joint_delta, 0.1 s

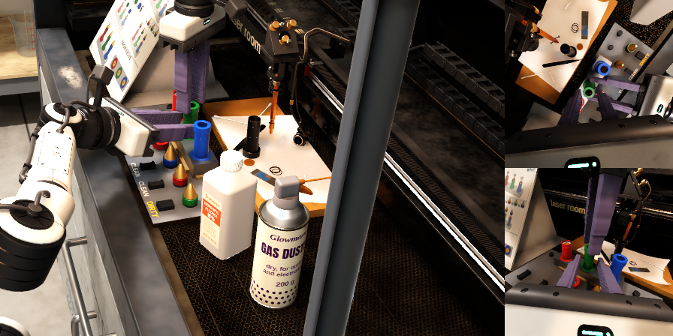R joints 66 -7 -99 90 -5 -54 -97, 466 286 61, 66 68 -32, 72 -70 0, 41. L joints 101 55 -94 98 -83 93 -165, 475 296 106, 0 0 -100, -46 -89 0, 36. Torso joints 284. Base. Camera 559 -793 726, 2 82 -57, 100 3 8

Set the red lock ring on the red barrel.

R505542496590500464495500 L511498507496508516539500
